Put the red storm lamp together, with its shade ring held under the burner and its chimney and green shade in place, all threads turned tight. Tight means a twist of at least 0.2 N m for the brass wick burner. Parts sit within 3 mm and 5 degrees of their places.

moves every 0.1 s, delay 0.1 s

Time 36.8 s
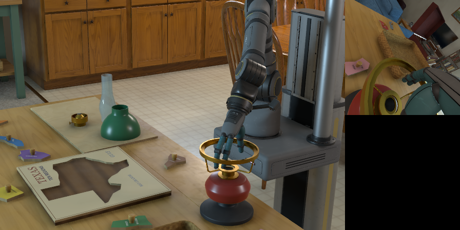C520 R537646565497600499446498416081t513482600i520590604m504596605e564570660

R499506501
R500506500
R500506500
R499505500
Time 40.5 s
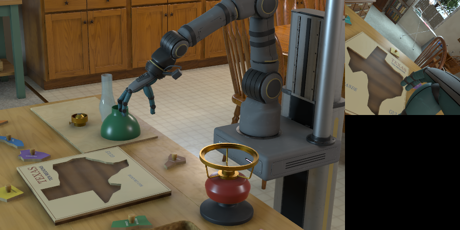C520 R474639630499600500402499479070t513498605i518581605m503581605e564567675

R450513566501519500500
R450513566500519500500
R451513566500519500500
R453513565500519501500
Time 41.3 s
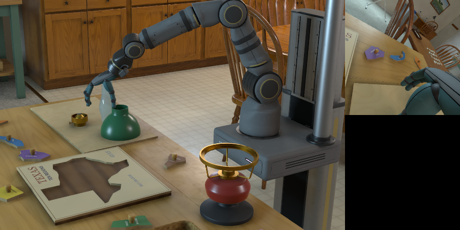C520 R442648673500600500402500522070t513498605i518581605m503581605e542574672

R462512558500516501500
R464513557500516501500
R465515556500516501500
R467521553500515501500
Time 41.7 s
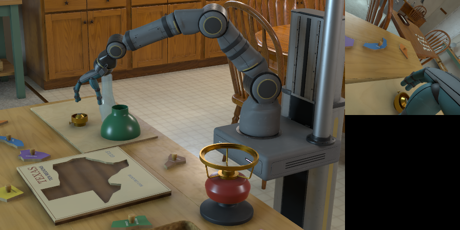C520 R428652695501600500409501542070t513498605i518581605m503581605e526586676

R471527548500514501500
R478531535500512501500
R486530522500510501500
R493522509
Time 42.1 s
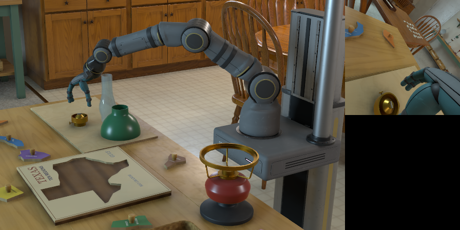C520 R419661710500600500417501556070t513498605i518581605m503581605e516598680

hold
R499504500501501500500
hold
hold
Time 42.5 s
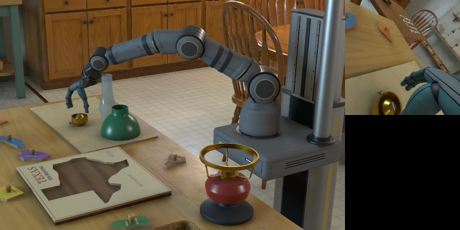C520 R418665712500600500419500559070t513498605i518581605m503581605e515600680

R500499500500500500500
R501503501t500502500i500498500m500499500
R502510505t500507501i500495501m500497501
R502518506t500502500i500498500m500498500
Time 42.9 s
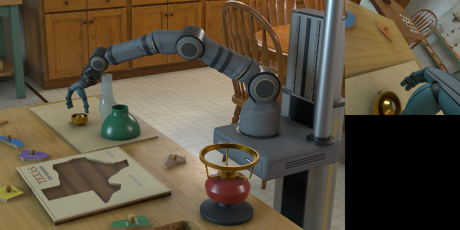C520 R418666712500600500419500559068t513499605i518579605m503581605e514600680

R501523505t500499500i500501500
R500521502m500501500
Rm500501500
R500506500
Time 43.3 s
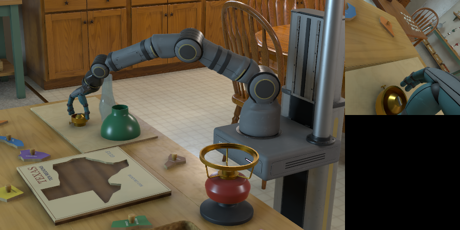C520 R418673713500600500419500559067t513500605i518579606m503579605e513602680

hold
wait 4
R501500499
hold
hold
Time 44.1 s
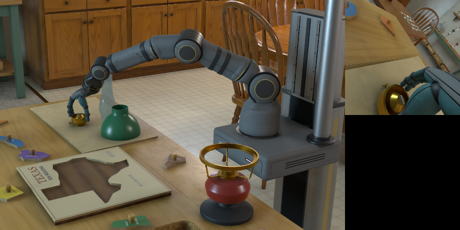C520 R418673713500600500419500559067t513500605i518579606m503580605e513602680

hold
Rt500501500i500498500m500497500
R501500500t500503500i500496500m500495500
Rm500495500
Rt500503500i500496500m500495500
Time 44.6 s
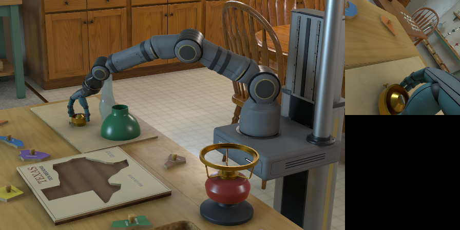C520 R418674713500600500419500559064t513501605i518578606m503577605e513602680

R500500500t500502500i500496500m500495500
Rt500502500i500496500m500495500
Rt500502500i500496500m500495500
Rt500502500i500496500m500495500
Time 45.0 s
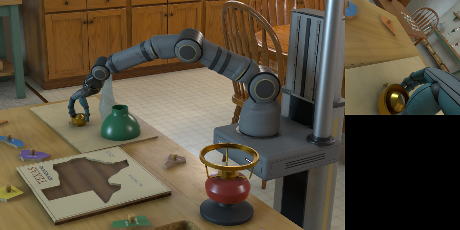C520 R419674713500600500419500559056t513504605i518573606m503571605e513602680

Rt500498500i500496500m500501500
Rt500503500i500499500m500499500
Rt500511500i500495500m500497500
Rt501520499i500491499m500494499
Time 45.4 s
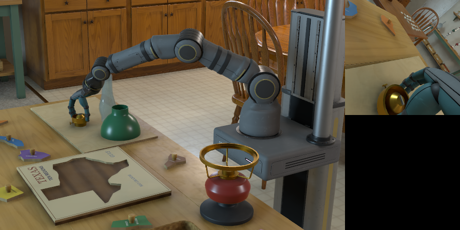C520 R419674713500600500419500559053t513504605i518570606m503569605e513602680

Rt501519499i500489499m500494499
Rt501519498i499487498m500492498
R500495500500499500500t501519498
R500487500500497500500
R502474497500491500500i500488499
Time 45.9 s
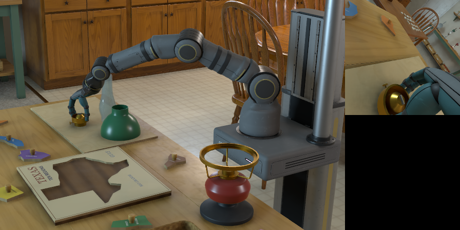C520 R419673713500600500419500558051t513505605i517569605m503568605e513602680

R506460492500483500500
R513451483500475500500
R521449474500469500500
R528453464500467500500
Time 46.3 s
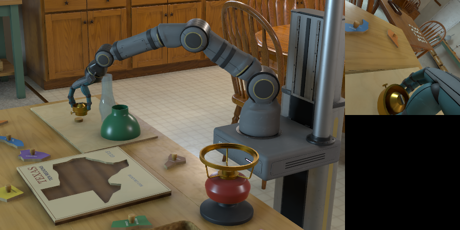C520 R421661710500600500409500541051t513505605i518569605m503568605e518595683

R533459457499465500500
R537467452499465500500
R540473449500464499500
R542478446500464499500
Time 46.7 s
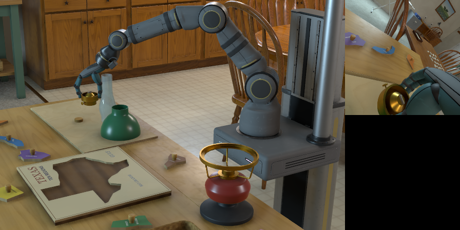C520 R432648696500600500400500504051t513505605i518569605m503568605e531581687

R544482443500463499500
R546485441499462499500
R548488438499460499500
R549490437499459499500
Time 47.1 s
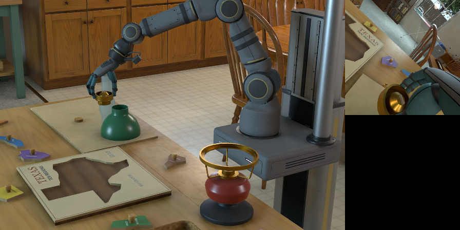C520 R446642678500600501407500462051t513505605i518569605m503568605e543574687

R550491435499458499500
R551491435499458499500
R551491434499457499500
R552492434499457499500
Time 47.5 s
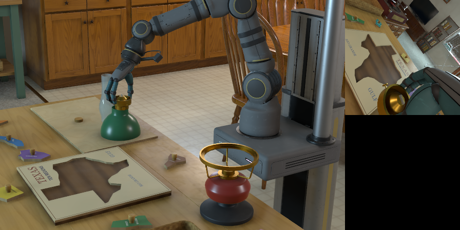C520 R463639657500600501435500424051t513505605i518569605m503568605e552570684

R551492434499457499500
R552492434499458499500
R551491434499458499500
R552491434500458499500
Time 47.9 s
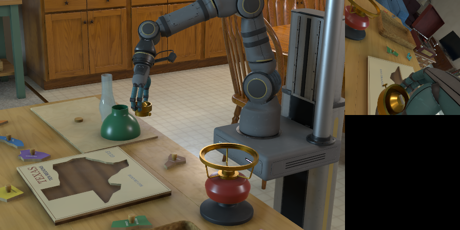C520 R480636635499600501477500403051t513505605i518569605m503568605e556569680

R552491434500458499500
R551491435500458499500e480506497
R550492436499458499500e473509496
R549492438499459499500e467512492
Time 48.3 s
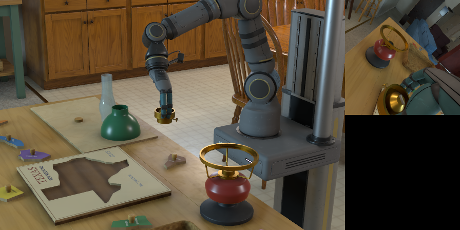C520 R497634614499600501525501403051t513505605i518569605m503568605e554569678

R548492440499461499500
R546492441499463499500
R544492444499464500500
R543494445500465500500
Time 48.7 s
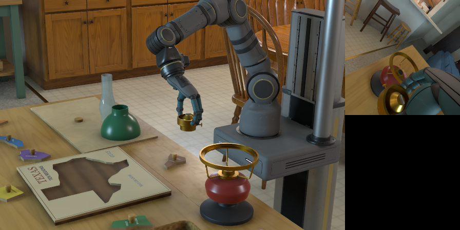C520 R515631591500600500569500427051t513505605i518569605m503568605e539576671

R542495446500465500500
R542501447500466500500
R541508448499466500500
R536519455499468500500
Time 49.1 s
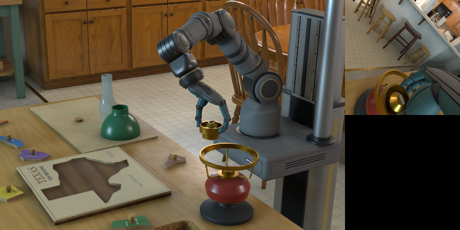C520 R527630576500600501590501456051t513505605i518569605m503568605e533583659

R527531466499471499500
R517535479500478500500
R508531490500487500500
R503520497
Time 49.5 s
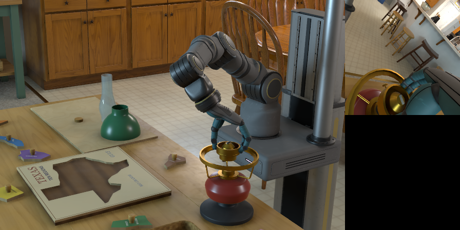C520 R536640564500600500599500486051t513505605i518569605m503568605e532596641

R500510500
hold
hold
hold
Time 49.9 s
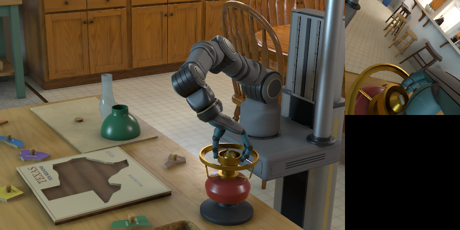C520 R536643564500600500599500489051t513505605i518569605m503568605e532599639

R500499501
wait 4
R499499502
hold
hold
hold
Rt500519498m501493499
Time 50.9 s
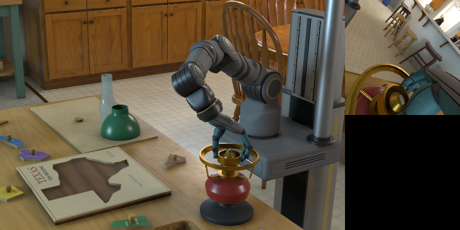C520 R536643564500600500599500488051t513505605i518569605m503568605e532599639

R499500501
R499501502
R499502502
R499502502
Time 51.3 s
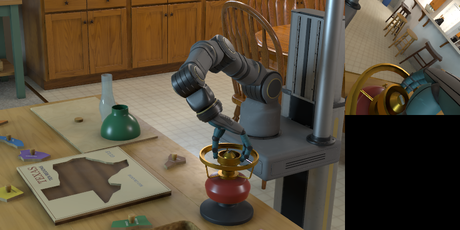C520 R536644564500600500599500488051t512506605i518569605m504568605e532599639

R499502501
R499503501
R499504501
R499504501
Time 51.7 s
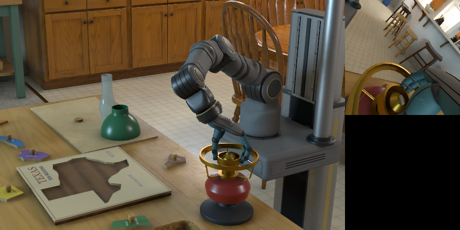C520 R536645564500600500599500488051t512506605i518569605m504568605e531599639

R499504501
R500504501
hold
hold
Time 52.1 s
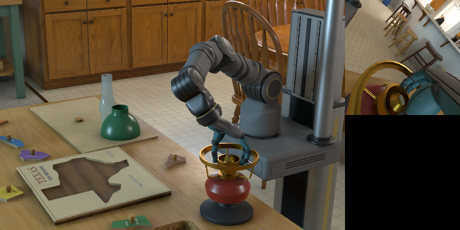C520 R536647564500600500599500488051t512506605i518569605m504569605e531599640

hold
R499500501500511500500
R499500501500524500500t502519498
R499500501500542500500
R500500501500555500500
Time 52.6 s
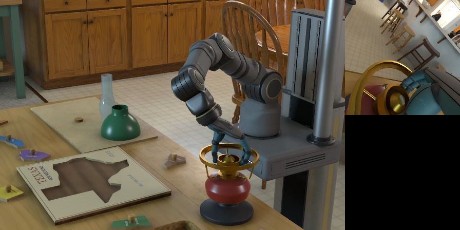C520 R536647564500600500598500479051t511505605i518569605m504568605e530596642

R500500502500563500500
R500500502500566500500t504520498i498488498
R500500502500567500500
R499501502500567500500
